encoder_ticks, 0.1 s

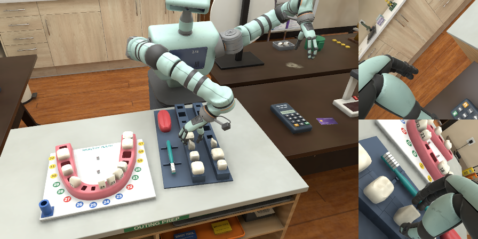R joints 122 24 -116 56 -114 129 -87, 596 -114 71, -12 1 -99, -11 -99 0, 33, tips 13 16 104, 18 62 105, 3 62 105. L joints 100 124 -55 116 135 -92 51, 417 415 292, 0 0 -100, -100 0 0, 81, tips 13 10 103, 18 -89 104, 3 -90 105. Torso joints 149. Base. Camera 1347 -363 733, -79 21 -58, 26 97 0
3439,2319,729,2681,747,3515,1060,33,13,16,104,18,62,105,3,62,105,3190,3457,1421,3369,3588,998,2633,81,13,10,103,18,-89,104,3,-90,105,149,0,0,2048

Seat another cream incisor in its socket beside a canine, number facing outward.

3417,2315,736,2682,745,3495,1083,25,13,20,104,18,57,105,3,57,105,3190,3457,1421,3370,3588,998,2632,81,13,10,103,18,-89,104,3,-90,105,148,0,0,2048
